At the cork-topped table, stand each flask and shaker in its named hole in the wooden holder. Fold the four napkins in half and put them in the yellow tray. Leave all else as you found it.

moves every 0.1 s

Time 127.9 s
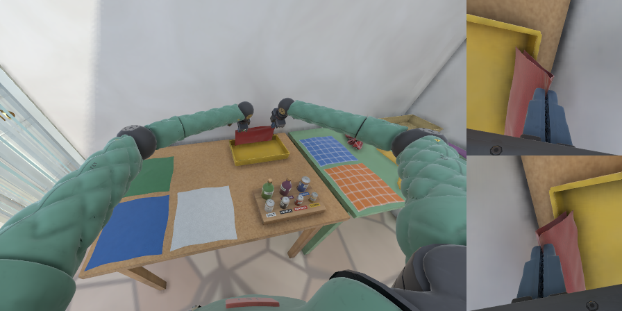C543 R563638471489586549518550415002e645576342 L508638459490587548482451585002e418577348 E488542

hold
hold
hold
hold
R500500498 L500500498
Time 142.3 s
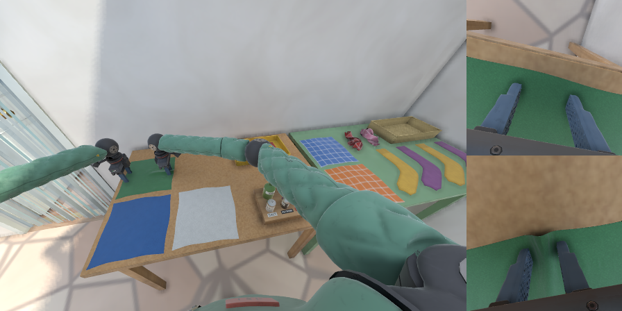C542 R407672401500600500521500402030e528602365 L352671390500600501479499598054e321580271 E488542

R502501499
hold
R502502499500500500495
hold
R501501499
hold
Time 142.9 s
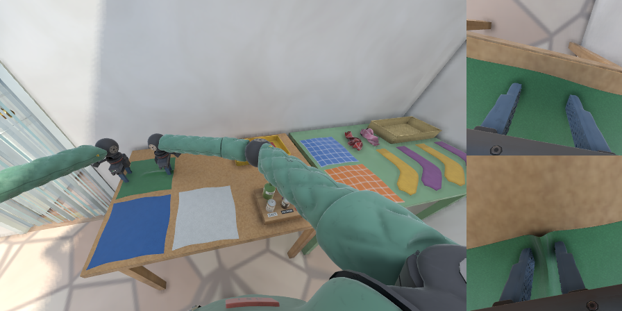C542 R407672401501600500521500402026e528602365 L352671390500600501479499598054e321580271 E488542

R501502499500500500494
hold
R502501499
hold
R502502499500500500494
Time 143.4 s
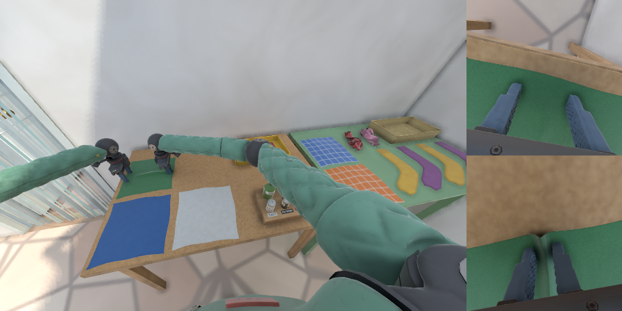C542 R407672401501600500521500402020e528602365 L352671390500600501479499598054e321580271 E488542

hold
hold
R501501499
R501501499500500500495
hold
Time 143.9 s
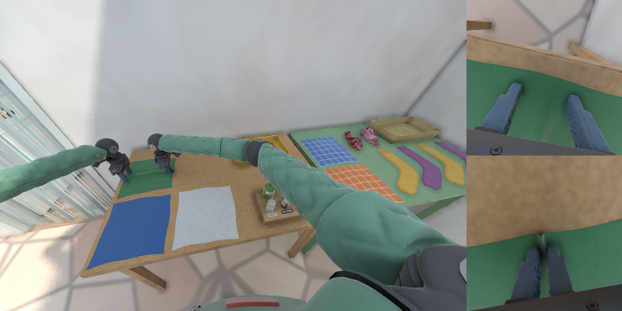C542 R407672401501600500521500402010e528602365 L352671389500600501479499598054e321580271 E488542

R502502499
hold
R502502499500500500496
hold
R501501499500500500504
hold
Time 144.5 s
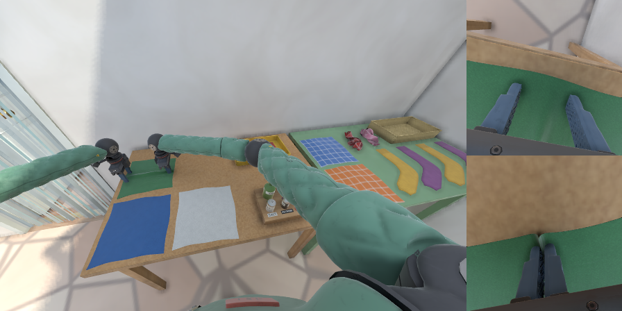C542 R407672401501600500521500402003e528602365 L352671390500600501479499598054e321580271 E488542

R502502499500500500495
hold
hold
R501501499
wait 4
L501499499500500500496
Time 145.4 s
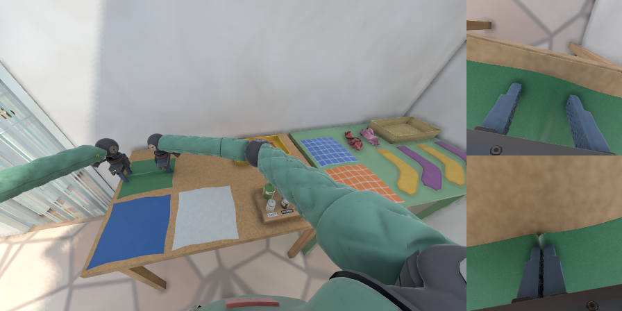C542 R407672401501600500521500402002e528602365 L352671389500600501479499598054e321580271 E488542

L502501499
L502502499499500501500
L501502499
R502502500 L501501500
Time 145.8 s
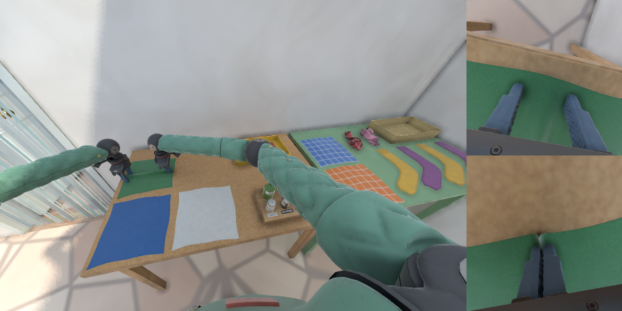C542 R407672401501600500521500402002e528602365 L353672389500600500479500598050e321580272 E488542

L501502500
hold
hold
L501502499500500500493
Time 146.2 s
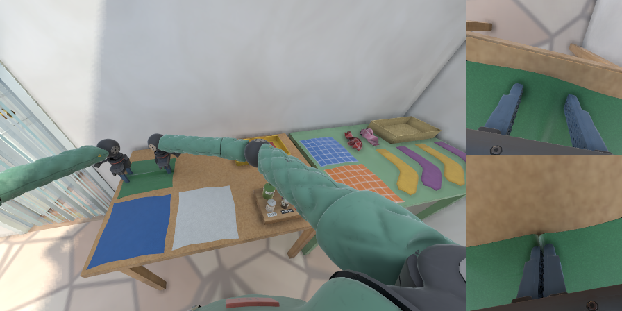C542 R407672401501600500521500402002e527602365 L352672390500600500479500598050e321580272 E488542

hold
L501501499
L501501499
L501501499500500500495
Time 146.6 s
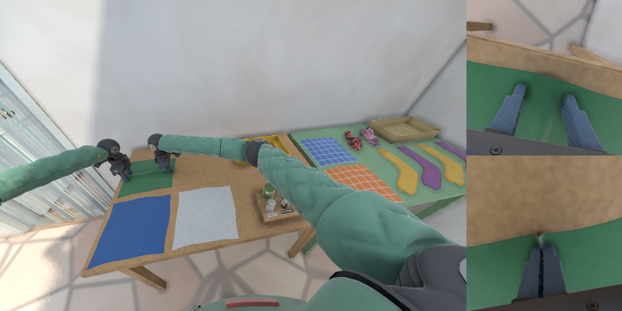C542 R407672401501600500521500402002e527602365 L352672390500600500479500598039e321580272 E488542

hold
hold
hold
L501501499500500500494
hold
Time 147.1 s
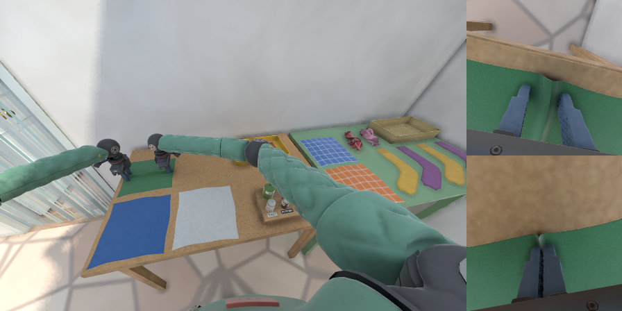C542 R407672401501600500521500402002e527602365 L352672390500600500479500598034e321580272 E488542

L501502499
hold
L501501499500500500495
hold
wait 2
